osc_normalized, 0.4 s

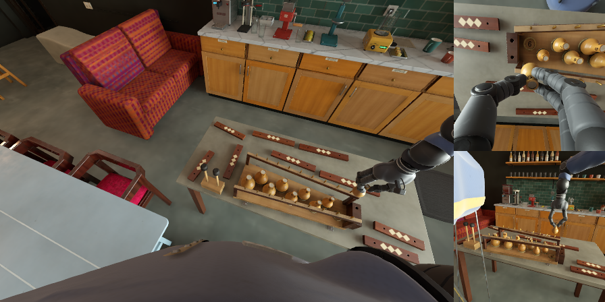R 439 -570 266, 2 -1 -100, 32 95 0, 8, tips 0 -15 176, 15 13 178, -15 17 178. Base. Camera 125 -7 934, 58 4 -82, 5 -100 -1

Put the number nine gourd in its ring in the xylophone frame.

[-0.274, 0.047, -0.340, 0.000, 0.000, 0.000, 1.00, 0.000, 0.000, 0.000, 0.000, 0.000, 0.000, 0.000, 0.000, 0.000, 0.000, 0.000, 0.000]
